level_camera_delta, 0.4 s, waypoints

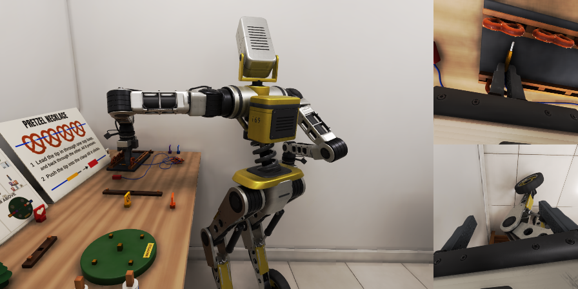R 398 547 1194, 1 100 1, 27 0 -96, 110. L -397 403 1049, 0 100 0, 7 0 100, 7. Base. Camera 1208, 1 27 96, 100 -4 0

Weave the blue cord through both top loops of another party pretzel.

R500500500 L495483504500448500493 B500500500
